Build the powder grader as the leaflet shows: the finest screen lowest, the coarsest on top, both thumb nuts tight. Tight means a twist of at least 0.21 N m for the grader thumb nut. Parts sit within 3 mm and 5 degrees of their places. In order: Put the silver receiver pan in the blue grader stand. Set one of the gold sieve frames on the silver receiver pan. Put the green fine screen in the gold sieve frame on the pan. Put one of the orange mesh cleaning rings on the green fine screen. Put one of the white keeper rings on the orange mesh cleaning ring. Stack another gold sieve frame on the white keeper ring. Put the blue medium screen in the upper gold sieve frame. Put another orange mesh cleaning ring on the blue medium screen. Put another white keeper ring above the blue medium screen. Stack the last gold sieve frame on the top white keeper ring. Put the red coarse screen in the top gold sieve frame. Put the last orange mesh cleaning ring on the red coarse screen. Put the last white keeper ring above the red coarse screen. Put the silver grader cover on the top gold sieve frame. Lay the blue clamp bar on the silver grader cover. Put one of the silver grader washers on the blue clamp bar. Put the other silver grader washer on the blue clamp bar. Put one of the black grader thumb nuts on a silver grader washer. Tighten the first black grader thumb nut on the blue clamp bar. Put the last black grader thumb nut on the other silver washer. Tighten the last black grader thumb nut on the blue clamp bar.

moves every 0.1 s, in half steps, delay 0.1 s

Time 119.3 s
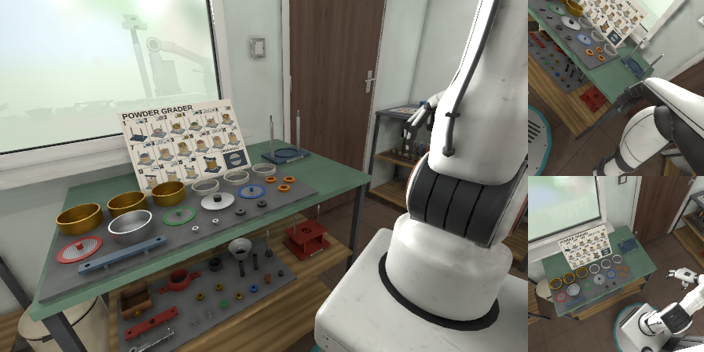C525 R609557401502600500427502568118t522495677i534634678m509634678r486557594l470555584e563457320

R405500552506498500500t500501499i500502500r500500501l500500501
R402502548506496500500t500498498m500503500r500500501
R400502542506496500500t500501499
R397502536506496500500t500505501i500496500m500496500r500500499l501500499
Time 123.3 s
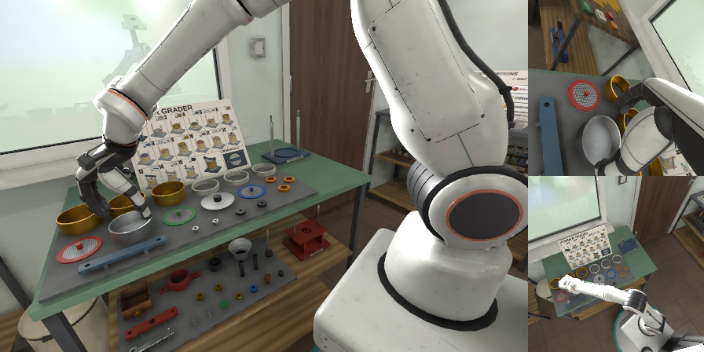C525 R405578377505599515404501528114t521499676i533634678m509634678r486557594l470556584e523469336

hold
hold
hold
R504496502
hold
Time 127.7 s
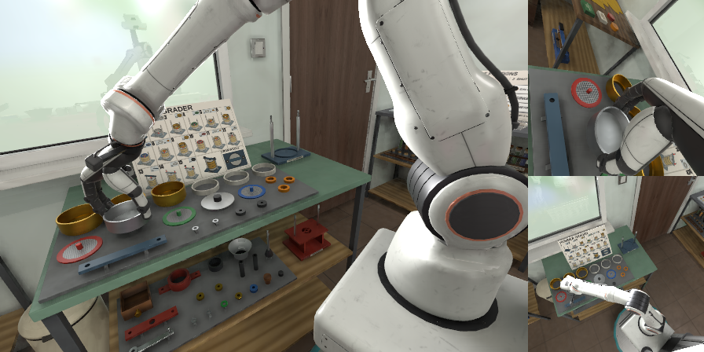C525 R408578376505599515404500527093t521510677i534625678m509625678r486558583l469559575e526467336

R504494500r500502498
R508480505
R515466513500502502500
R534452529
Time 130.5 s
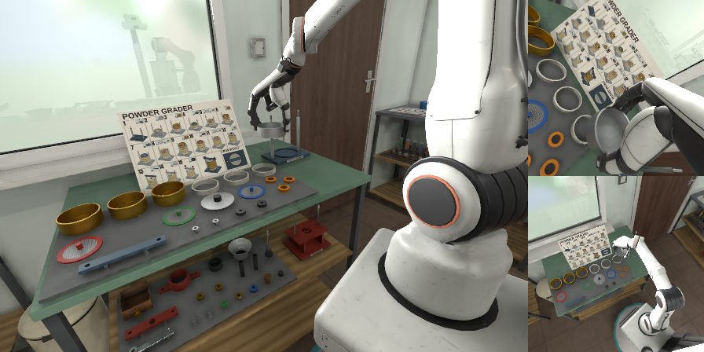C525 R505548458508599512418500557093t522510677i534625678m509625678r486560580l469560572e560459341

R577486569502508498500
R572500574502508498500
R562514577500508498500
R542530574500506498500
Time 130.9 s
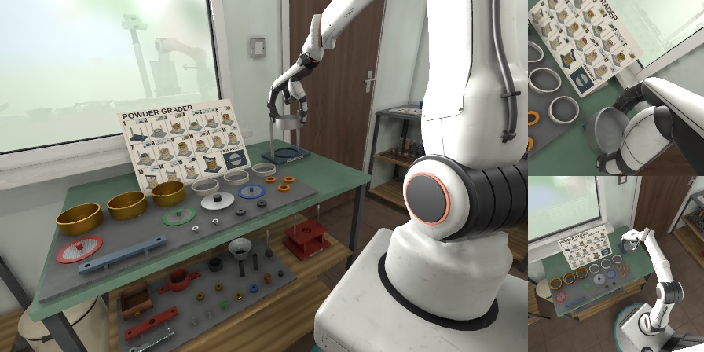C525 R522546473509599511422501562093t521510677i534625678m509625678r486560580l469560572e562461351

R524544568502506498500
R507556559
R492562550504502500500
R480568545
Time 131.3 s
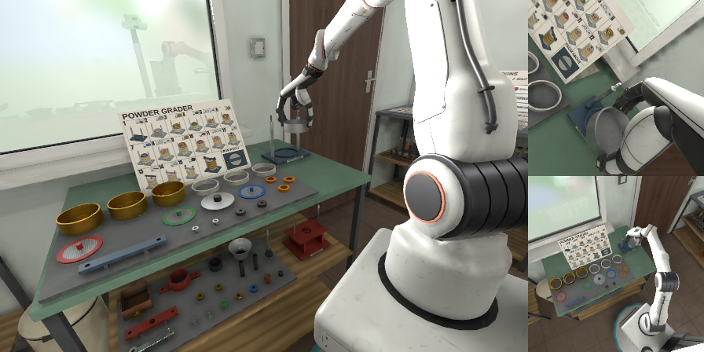C525 R528555489511599509424502565093t521510677i534625678m509625678r486560580l469560572e561468366

R475570538
R471570536
R473564534t500526498r499501500
R478548524
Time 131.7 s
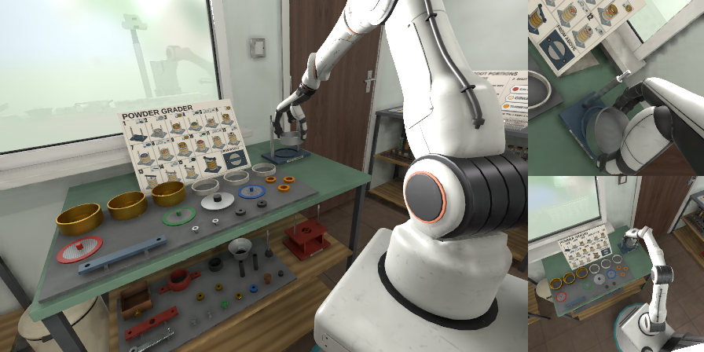C525 R524571499511599509424502565093t521510677i534625678m509625678r486560580l469560572e559476378

R483532515
R490512505
hold
R498496498
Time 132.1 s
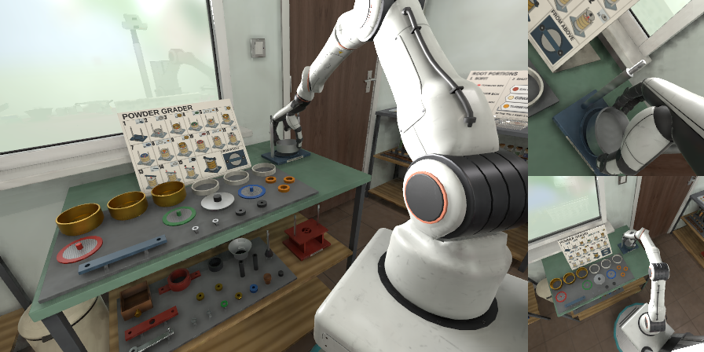C525 R521579503511599510424502565093t521510677i534625678m509625678r485561580l469560572e557481383

hold
hold
hold
R498496496
R498496494
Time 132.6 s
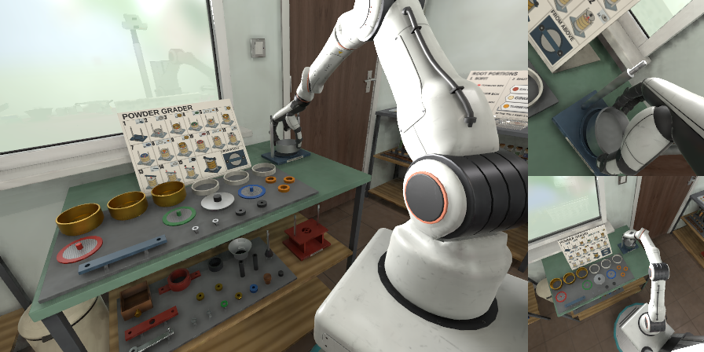C525 R521579503510599511424501565093t521510677i534625678m509625678r485561580l469560572e557480383

hold
hold
hold
R498496498
R494498498
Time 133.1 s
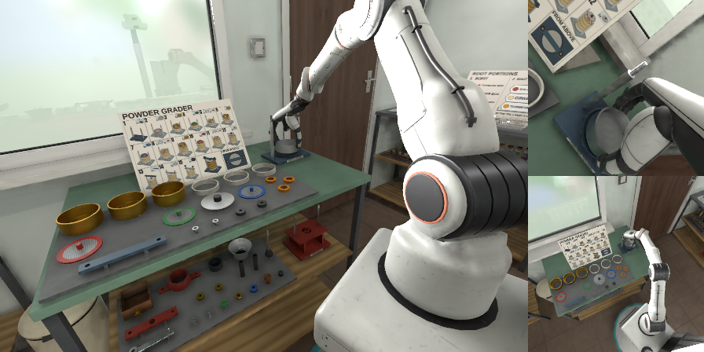C525 R520579503510599511424501565093t521510677i534625678m509625678r485561580l469560572e557480383

R492502497
R494504498
R496504498
R498506498
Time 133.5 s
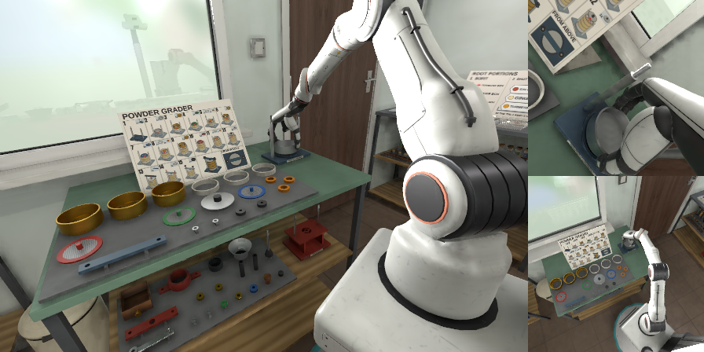C525 R519580503510599511424501565093t521510677i534625678m509625678r485561580l469560572e556480383

R500506498
R500506498
R500506498
R500506498
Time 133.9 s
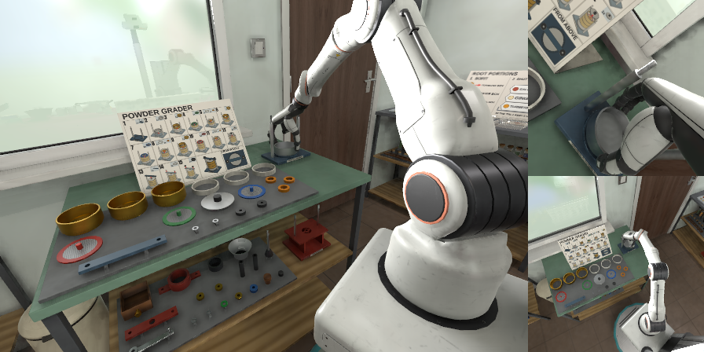C525 R519582503510599511424501565093t521510677i534625678m509625678r485561580l469560572e556481384

R500504496
hold
Rt503526498
R500496498
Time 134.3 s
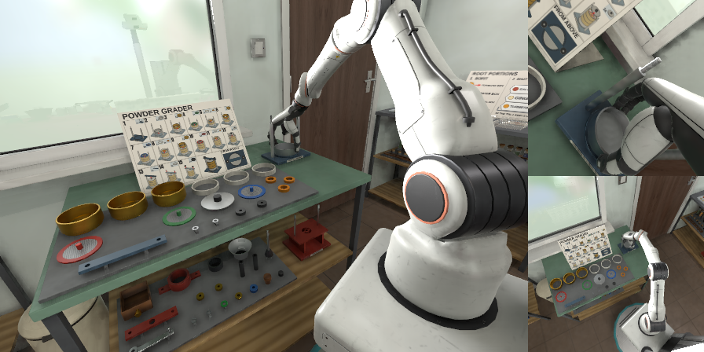C525 R519584503510599511424501565093t520510677i534625678m509625678r485561580l469560572e556481384

hold
R500498498t501514499i499493500m500492499
Rt499501500i500499500m500499500
Rt499499500i500501500m500501500
Rt500499500i500502500m500502500
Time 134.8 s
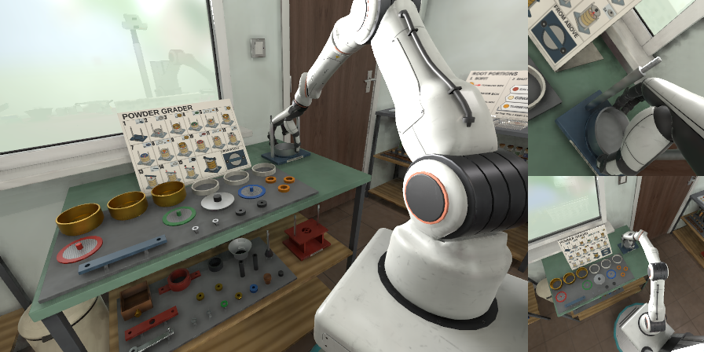C525 R519584503510599511424501565095t521509676i534625678m509626678r485561580l469560572e556482384

Rt500499500i500502500m500502500
Rt500498500i500503500m500503500
Rt500494500i500505500m500505500r500498503l500499502
Rt501495500i500503500m500503500r500499505l501497507
Rm500501500r501496507l501498505
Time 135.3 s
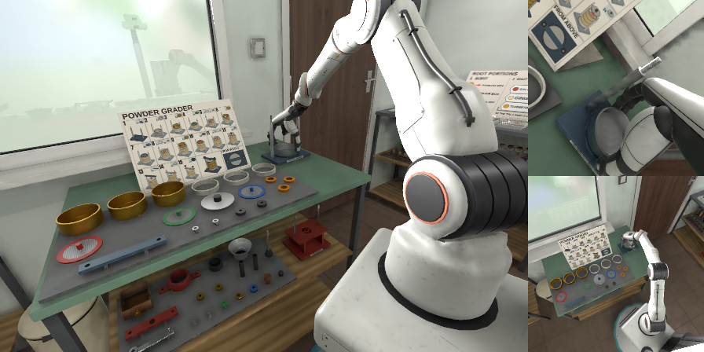C525 R519584503510599511424501565103t520505677i534630678m509630678r485560580l469559573e556482384

Rr500498508l502497505
Rr500499507l501498504
Rl501498504
R500490496r500500503
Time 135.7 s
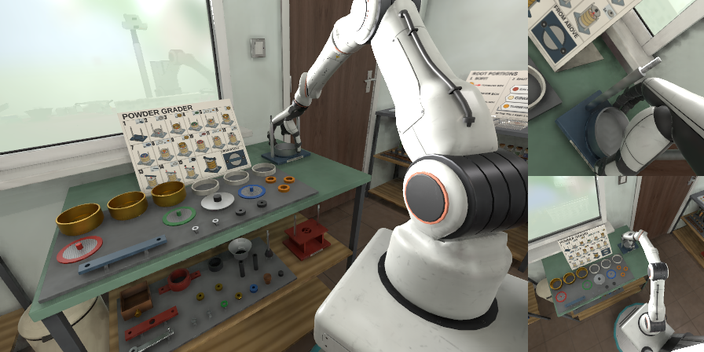C525 R519584503510599511424501565108t521502676i534631678m509632678r486557590l470555580e556482384

R500474496r500500502l500500502
R505460492t500497500i500503500m500503500l500501502
R514452479
R526450458
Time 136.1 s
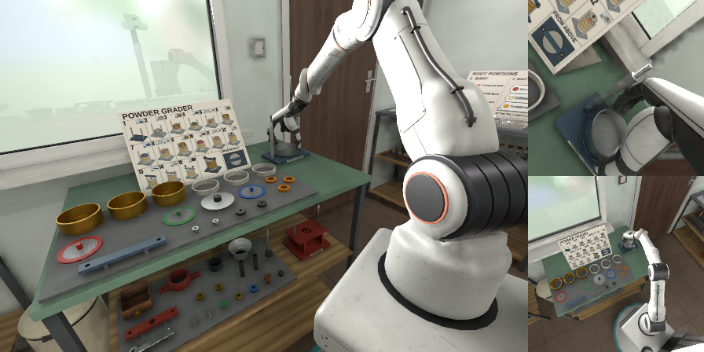C525 R519579502510599511424501565109t521501676i534632678m509632678r486557593l470555583e556480382

R539448439
R546450426
R545450419
R531454416
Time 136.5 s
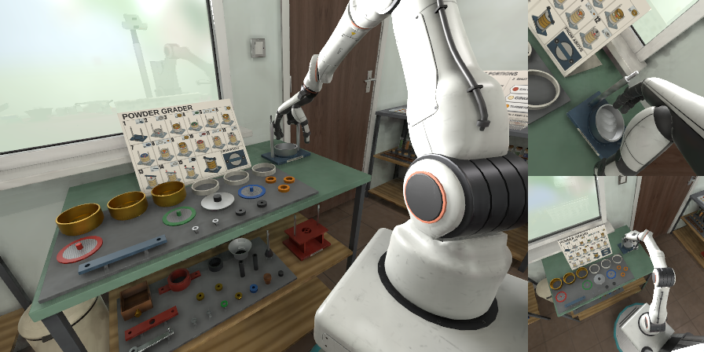C525 R526569490510599512424500566113t521499676i534634678m509634678r486557594l470555584e561470369

R505462410496498500500
R475472412494496500500
R442486425494494502500
R419498437494494502500
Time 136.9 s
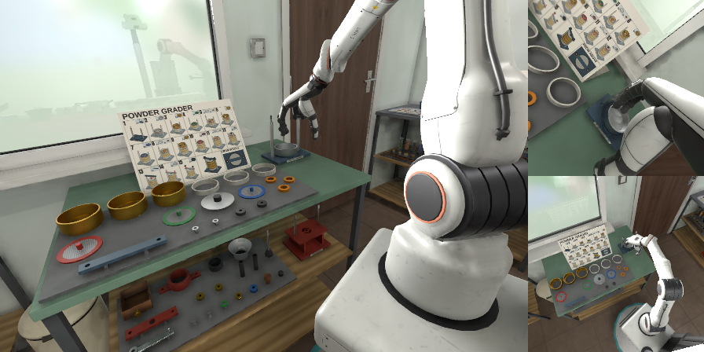C525 R528561472509599512424499565113t521499676i534634678m509634678r486557594l470555584e563461352

R410506448494494502500
R408508452496494502500
R409508454496494504500
R409508454496494504500
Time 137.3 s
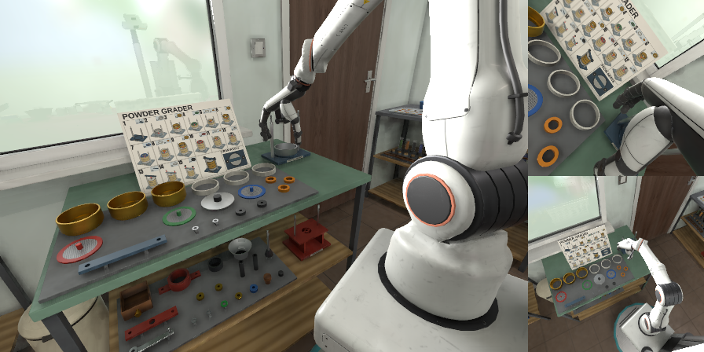C525 R509562460508599509421501561113t521499676i534634678m509634678r486557594l470555584e560460346

R407510454496494504500
R405508454498494504500
R409508454498494504500
R410508452498494504500
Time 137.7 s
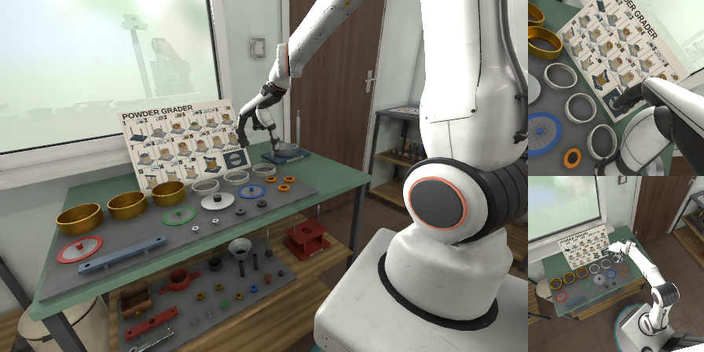C525 R489564450506600507419501558113t521499676i534634678m509634678r486557594l470555584e556460345

R409508454498494504500
R409506456498494506500
R407508454496496506500
R411508455498496504500
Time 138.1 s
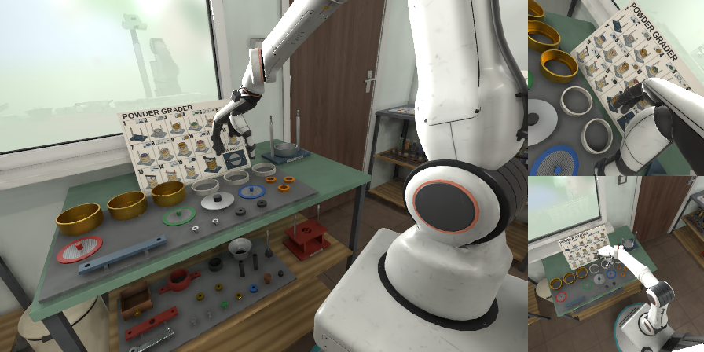C525 R468566440504600505416501554114t521499676i534634678m509634678r486557594l470555584e550461346

R409508454498494504500
R411508455498494504500
R411508455498494506500
R409506454498494506500
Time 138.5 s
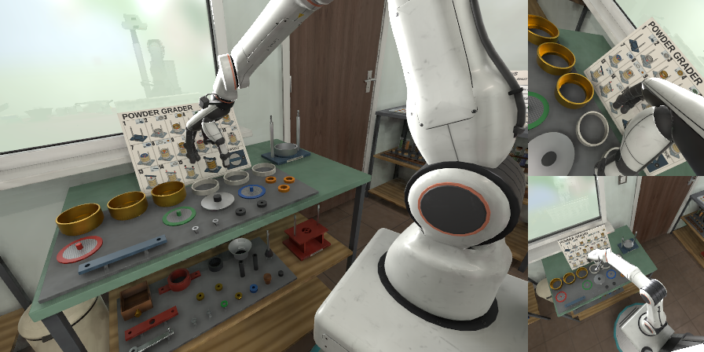C525 R448568431504600503414501551114t521499676i534634678m509634678r486557594l470555584e542463348

R409508454496494504500
R413512457496494504500
R421518459498496504500
R438524469500496504500
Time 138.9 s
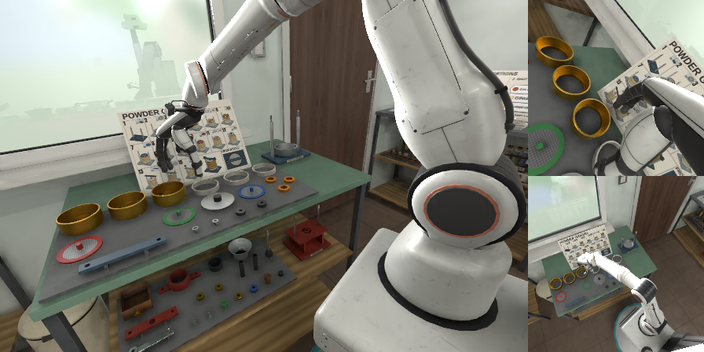C525 R428571421502600500412502547114t521499676i534634678m509634678r486557594l470555584e533468350

R463528481500498504500
R485522493
R498510498
hold
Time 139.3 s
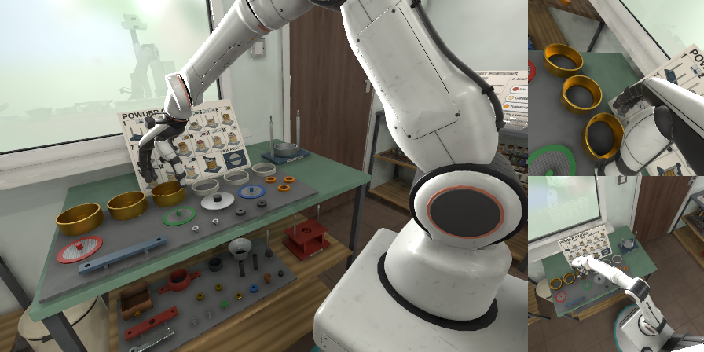C525 R418576416501600500411501546114t521499676i534634678m509634678r486557594l470555584e526471352

hold
hold
hold
hold
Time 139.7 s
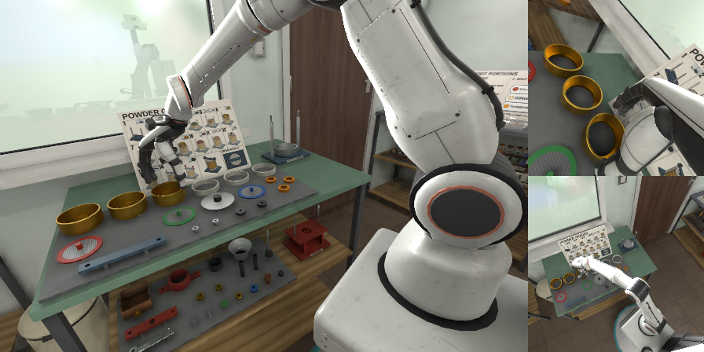C525 R418576416500600500411500546114t521499676i534634678m509634678r486557594l470555584e526471351

R504498502
R506498502
hold
hold
hold
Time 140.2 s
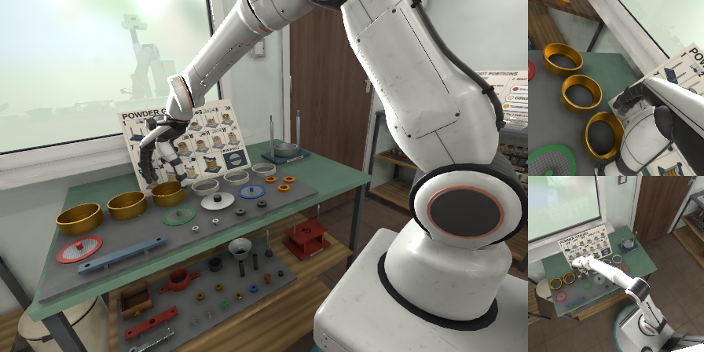C525 R419577417500600500411500546114t521499676i534634678m509634678r486557594l470555584e527471352

R500506498
R498514498
R500522498
R502524498
R502522498
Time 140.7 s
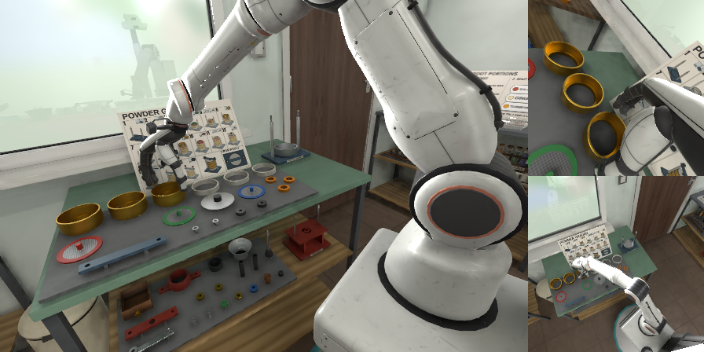C525 R418579416500600500411500546114t521499676i534634678m509634678r486557594l470555584e525472352

R502516500
hold
hold
R502498498
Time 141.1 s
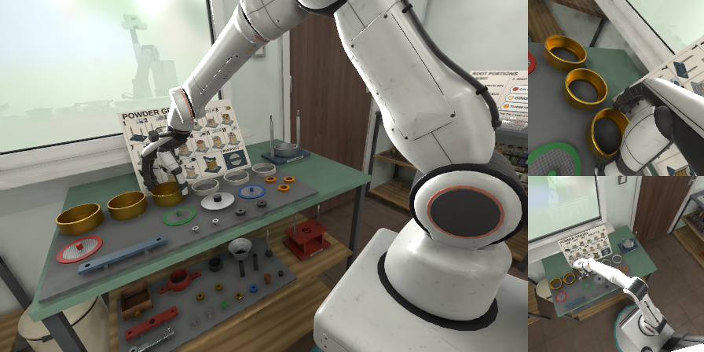C525 R418584416500600500411500546114t521499676i534634678m509634678r486557594l470555584e524473353

Rt500504500i500498500m500497500
Rt500509500i500492500m500492500
R502498500t500513500i500489500m500488500
Rt500505500i500489500m500489500
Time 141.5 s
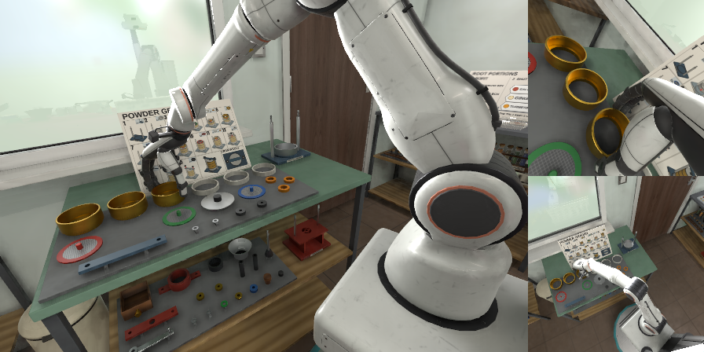C525 R418584416500600500411500546101t521505676i534628678m509629678r486557594l470555584e524473353

Rt500506500i500499500m500498500r500500499
Rt501516500i499497500m500496499r500500496l501501497
Rt501527499i499493500m500492499l501501496
Rt501526499i499490500m500489499r500500496
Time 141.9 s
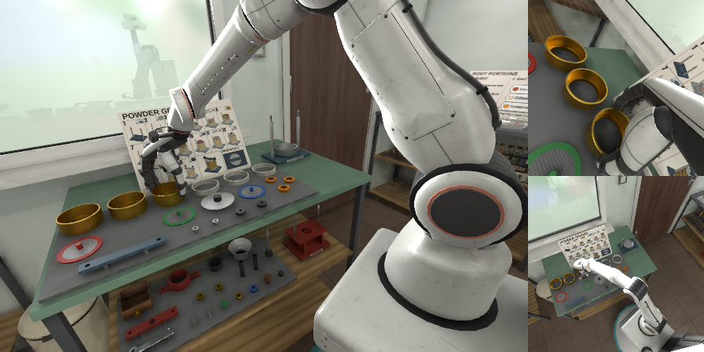C525 R418584416500600500411500546095t521509676i534626678m509626678r486557591l470556582e524473353

R502494500t501526498i499486500m500485498r500500496l501501496
R502480500t501526498r500501496
R502466500i499486500r500501496l500501497
R502458500r500501496l500501497
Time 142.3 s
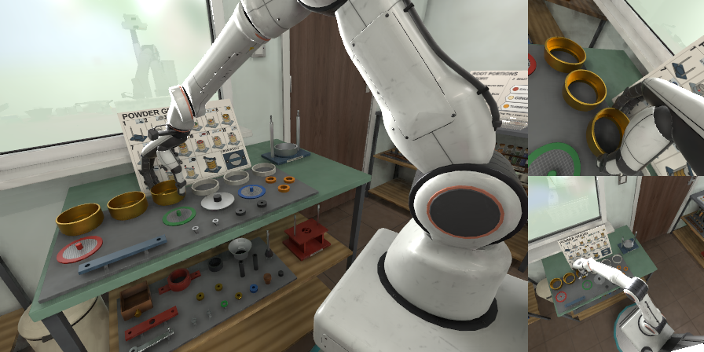C525 R418581416500600500411500546094t521510677i534625678m509626678r486558586l470557578e525473353

R502464500
R500476500r500501496l500501497
hold
hold
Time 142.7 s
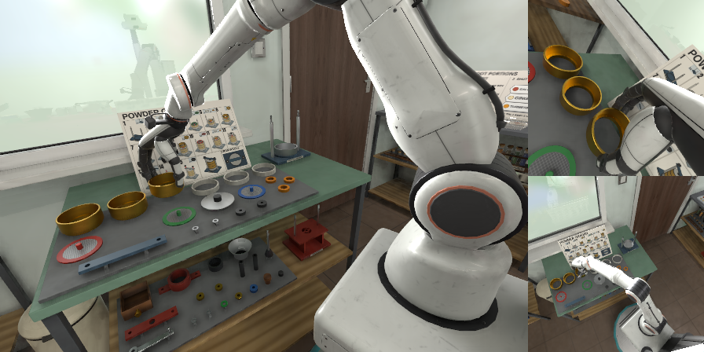C525 R418575416500600500411500546094t521510677i534625678m509626678r486559582l469559574e527471351

Rr499502498l500501499
R504496500
R513486507
R525476518
R543470536
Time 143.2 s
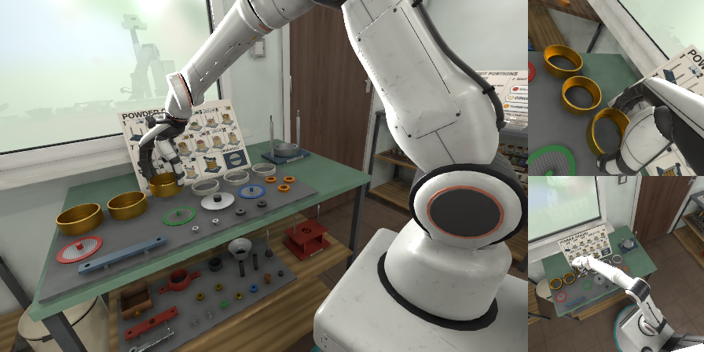C525 R419575417500600500411500546094t521510677i534625678m509626678r486560580l469560573e527471351

R562470549500498500500
R573468560
R575468564500498500500
R577468565
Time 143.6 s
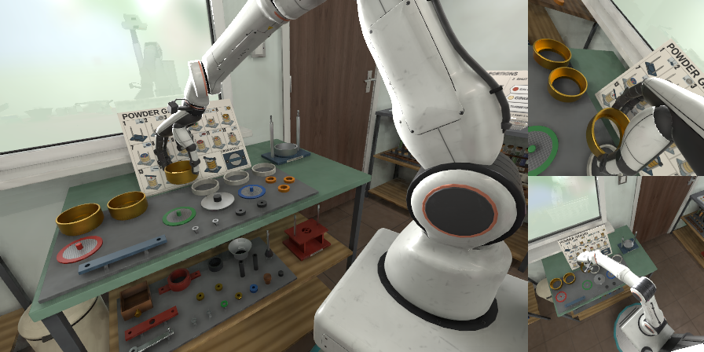C525 R431569427500600500411500545094t521510677i534625678m509626678r486560580l469560573e534468352

R577470563498498500500
R579468563
R579468561500498498500
R581466559
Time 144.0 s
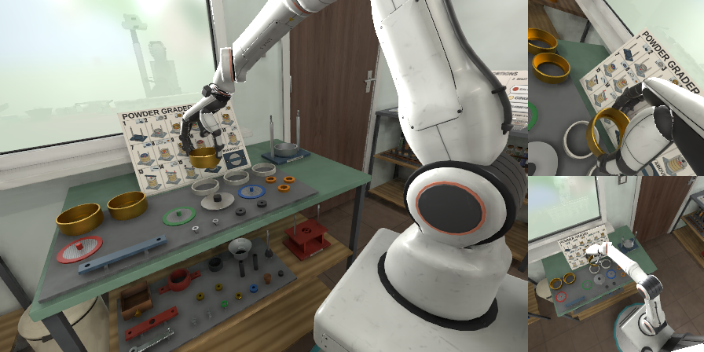C525 R448562441499600500410499544094t521510677i534625678m509626678r486560580l469560573e541466355

R582466557
R584468555498498498500
R584470551
R588468551
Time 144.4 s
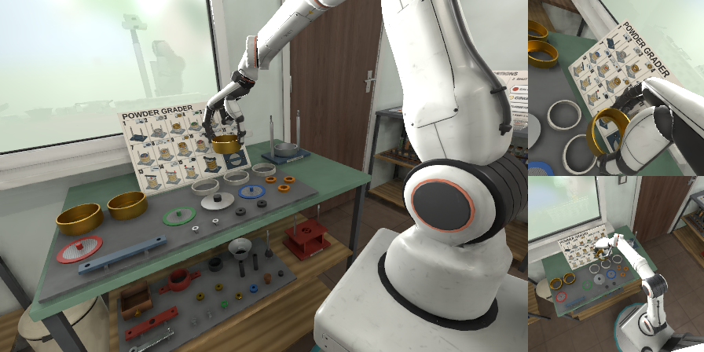C525 R465555453499600500409500542094t521510677i534625678m509626678r486560580l469560573e547466358

R588468547
R589468543500498498500
R591468542
R593470540500498498500
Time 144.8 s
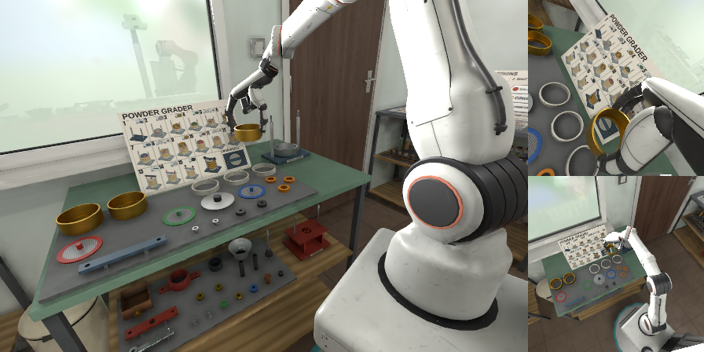C525 R484549464500600500409500541094t521510677i534625678m509626678r486560580l469560573e552466360

R593470538
R593472536498498498500
R595472536
R591482542
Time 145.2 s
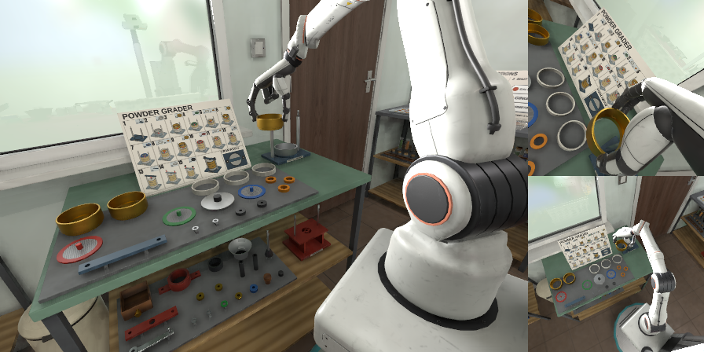C525 R505542472500600500408500540094t521510677i534625678m509626678r486560580l469560573e558467364

R586496547498498498500
R568520554
R545538558
R519556556
